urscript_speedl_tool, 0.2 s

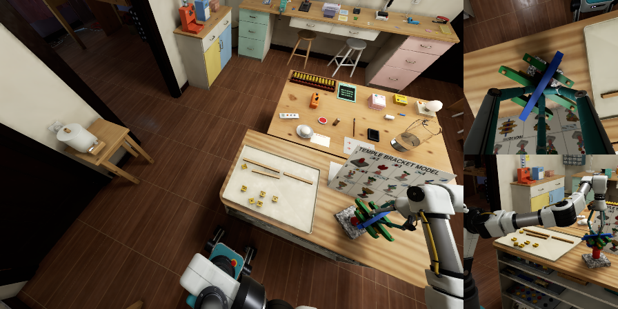R 653 760 91, 0 100 -6, -40 6 91, 14, tips 0 -19 199, 9 7 198, -7 7 198. Base. Camera 937, -1 88 48, 100 1 0

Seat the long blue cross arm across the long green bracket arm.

speedl(in_tool([0.000, 0.000, 0.000, 0.00, 0.00, 0.00]), a=5)
rq_move(230)
set_thumb([0.000, -0.006, 0.001])
set_index([0.005, 0.008, 0.000])
set_middle([-0.010, 0.007, 0.000])
set_base([0.000, 0.000, 0.00])
